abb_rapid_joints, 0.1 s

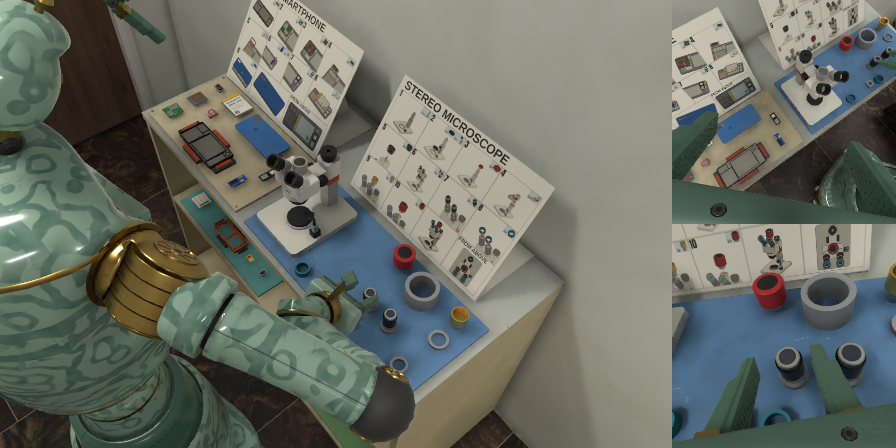R joints 45 69 -98 124 -4 -74 -50, 404 -316 95, 82 -6 -57, -8 -100 0, 45. L joints 93 54 -50 118 130 -106 -143, 453 175 496, 40 -46 -79, -85 -50 -14, 110. Torso joints 368. Base. Camera -123 -657 1139, 48 37 -80, 61 -79 0
T_ROB_R: MoveAbsJ [45.4,68.9,-97.7,124.4,-4.4,-73.9,-50.0], vmax, fine, tool0;
T_ROB_R: g_MoveTo 44.9;
T_ROB_L: MoveAbsJ [92.8,53.7,-50.5,117.7,129.6,-106.3,-142.9], vmax, fine, tool0;
T_ROB_L: g_MoveTo 110.0;
Set_torso [367.7];
Set_base [0.0,0.0,0.0];

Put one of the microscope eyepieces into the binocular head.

T_ROB_R: MoveAbsJ [45.3,68.3,-97.7,123.3,-4.7,-73.4,-49.9], vmax, fine, tool0;
